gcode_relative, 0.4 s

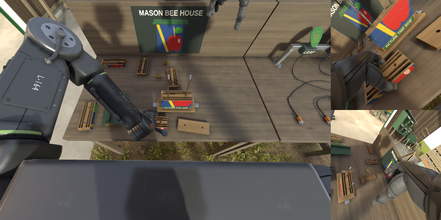R 483 -148 401, 0 0 -100, 76 64 0, 74, tips 13 -4 105, 17 83 105, 3 82 105, -11 82 102, -23 80 90. L 349 57 14, 0 0 -100, -99 12 0, 52, tips 14 -6 105, 17 -71 105, 4 -71 105, -11 -70 102, -23 -72 92. Base. Camera 119 0 565, 47 1 -88, 1 -100 0

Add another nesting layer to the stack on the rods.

T1 G91 G1 X0.0 Y0.0 Z0.0 A0.0 B0.0 C0.0 S74.3
T2 G91 G1 X2.3 Y-20.1 Z51.3 A0.0 B0.0 C0.3 S37.5
T2 M100 (index) -0.1 1.9 -0.2
T2 M100 (middle) -0.1 3.1 0.7
T2 M100 (ring) 0.7 0.9 0.6
T2 M100 (little) 0.2 1.2 0.0
